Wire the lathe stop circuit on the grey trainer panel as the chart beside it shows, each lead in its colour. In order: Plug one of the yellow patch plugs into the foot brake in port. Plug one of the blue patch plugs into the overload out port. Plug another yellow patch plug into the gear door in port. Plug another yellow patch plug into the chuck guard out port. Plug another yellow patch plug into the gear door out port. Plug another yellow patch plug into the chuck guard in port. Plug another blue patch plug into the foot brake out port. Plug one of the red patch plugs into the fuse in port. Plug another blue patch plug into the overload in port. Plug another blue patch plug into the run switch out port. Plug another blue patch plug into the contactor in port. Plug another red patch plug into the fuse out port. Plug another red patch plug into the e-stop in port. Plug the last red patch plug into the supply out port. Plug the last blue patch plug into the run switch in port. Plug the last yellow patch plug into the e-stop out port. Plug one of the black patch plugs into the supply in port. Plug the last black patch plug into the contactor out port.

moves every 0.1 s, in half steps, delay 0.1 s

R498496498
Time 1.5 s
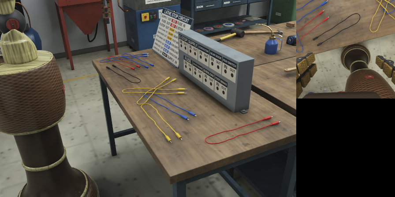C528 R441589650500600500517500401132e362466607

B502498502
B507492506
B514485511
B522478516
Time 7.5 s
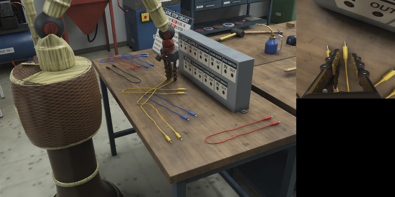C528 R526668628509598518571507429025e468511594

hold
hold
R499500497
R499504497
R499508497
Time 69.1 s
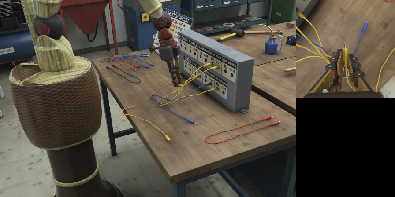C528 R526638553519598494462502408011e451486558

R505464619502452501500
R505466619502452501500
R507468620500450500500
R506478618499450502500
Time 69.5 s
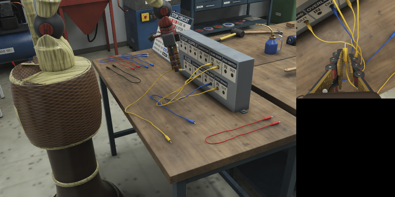C528 R528631578520598500496501400011e448483569

R506510611500454500500
R506546599500460500500
R506580578502468501500
R511596558503476499500
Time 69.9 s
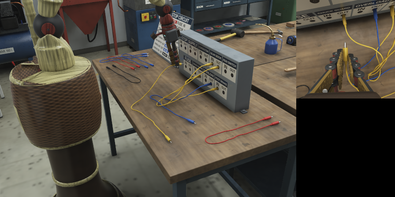C528 R530637601518598504528499404011e452486579

R533590548503484499500
R555568543501490498500
R560542534
R549522524
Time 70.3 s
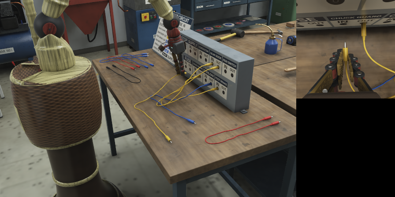C528 R539655612517598506538499408011e465501587

R528506511
hold
hold
hold
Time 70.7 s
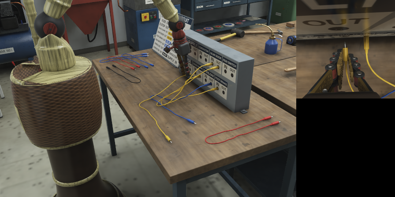C528 R544657614518598507538499408011e470506589

hold
hold
hold
hold
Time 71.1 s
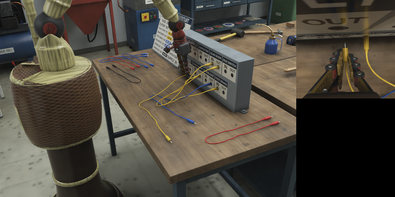C528 R544657614518598507538499408011e470506589

R499496497
R499498496
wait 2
R498496499
hold
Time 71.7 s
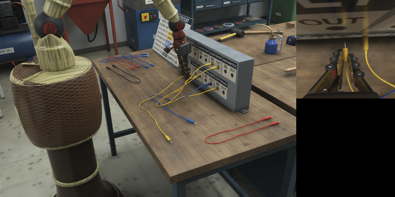C528 R544657614518598507538499408011e470506589

R503492503
R509490505
R511492506
R510498503
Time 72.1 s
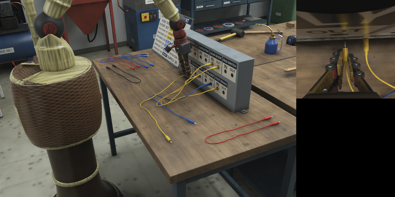C528 R546656615518598506538499408011e470506589

R508498502
R508498502
R508496502503500499500
R510496503
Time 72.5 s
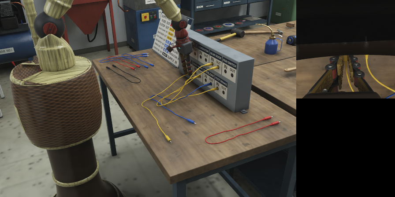C528 R548657615517598506538499408011e471507590

hold
hold
hold
R511494506
